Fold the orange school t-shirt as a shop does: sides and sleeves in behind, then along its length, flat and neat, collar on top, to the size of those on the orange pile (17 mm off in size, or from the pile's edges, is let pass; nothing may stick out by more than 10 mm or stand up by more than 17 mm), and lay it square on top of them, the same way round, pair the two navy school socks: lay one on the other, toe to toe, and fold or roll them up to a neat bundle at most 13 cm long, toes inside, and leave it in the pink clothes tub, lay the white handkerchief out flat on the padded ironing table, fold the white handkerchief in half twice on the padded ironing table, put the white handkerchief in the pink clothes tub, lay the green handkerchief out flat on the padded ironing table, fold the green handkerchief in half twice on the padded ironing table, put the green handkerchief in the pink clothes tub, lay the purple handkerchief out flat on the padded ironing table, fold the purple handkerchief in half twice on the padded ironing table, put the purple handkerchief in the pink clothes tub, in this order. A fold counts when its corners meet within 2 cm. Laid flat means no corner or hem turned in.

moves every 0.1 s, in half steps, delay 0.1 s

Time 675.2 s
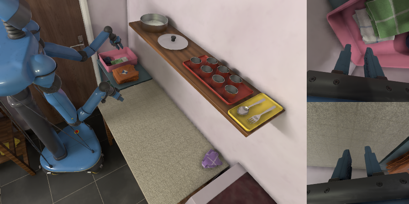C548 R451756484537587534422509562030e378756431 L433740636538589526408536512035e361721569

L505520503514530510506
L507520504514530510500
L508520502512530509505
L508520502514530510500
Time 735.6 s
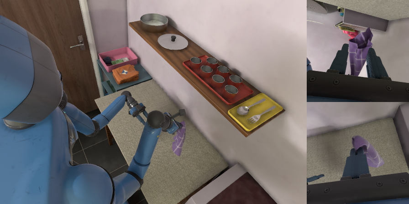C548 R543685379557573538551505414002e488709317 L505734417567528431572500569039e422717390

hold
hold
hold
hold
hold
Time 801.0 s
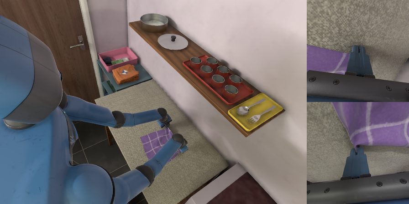C548 R568777393534591523445500583002e500703320 L543780441529594520578465552002e459699394

R500500500500500500510 L500500500500500500510
R500498500500500500507 L500500500500500500507
hold
hold
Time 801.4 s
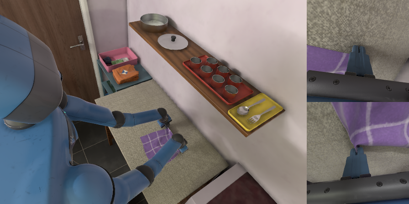C548 R568777394534591523445500583005e500703320 L543781441529594520578465552002e459699394

hold
hold
R500498500500500500508 L500498500500500500506
hold
R498498500
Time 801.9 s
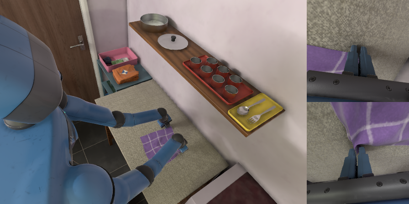C548 R568777394534591523445500583008e500703320 L543780441529594520578465552008e459699394

hold
hold
hold
R498494500 L497498505
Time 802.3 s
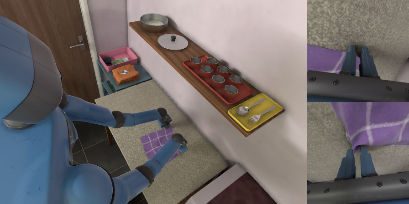C548 R568777393534591523445500583016e500703320 L543780441529594520578465552014e459699394

R495484497 L490496514
R491478494500500500504 L485494519500500500504
R491476494 L484494521
R494474492496494501500 L481482518498500501500
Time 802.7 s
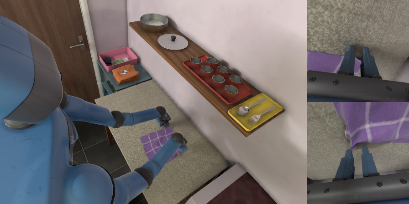C548 R566774393534591523445500583020e498705318 L540780444529594520578465552018e458700395

R499470489490480506500 L477462511493500502500
R503470486487472509500 L474450504489502503500
R505468487487472509500 L474446504488502505500
R506468485487472509500 L475446502488500505503
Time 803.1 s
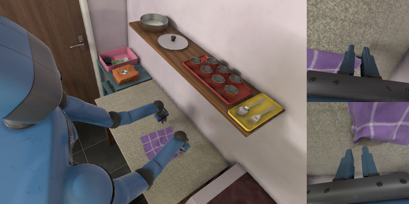C548 R566767390526594521432503574020e499705317 L535771447527595514579470553018e453703396

R506468485487472509500 L475446502488500505500
R503476488490478508500 L479458503490502506500
R501488496495490503500
L498496500
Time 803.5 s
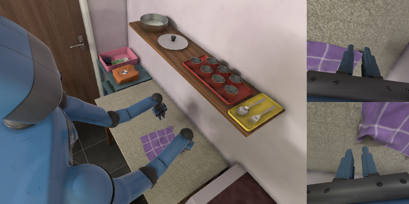C548 R567761388517597517420504560020e503702318 L530761447524597507581477554021e451703397

R500500500
R500500500500500500500
hold
R500498500
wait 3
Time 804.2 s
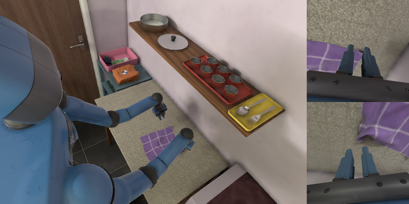C548 R568761388518597517420504560020e504702319 L530761447523597507581477554021e451703398

hold
L500498500
Re500512500 Le500512502
R500498500e500522500 Le500522500
Re500526500 L500498500e500526502
R500496500e501528502 Le501528502
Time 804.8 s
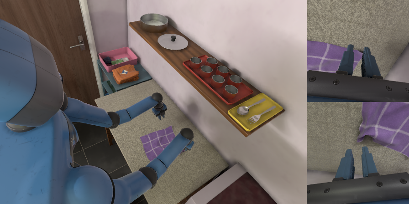C548 R568761388518597517420504560020e504704318 L530761447523597507581477554021e451706398

Re501532502 Le501532502
Re501534502 Le501534502
Re503534503 Le503534503
Re503534505 Le503534503
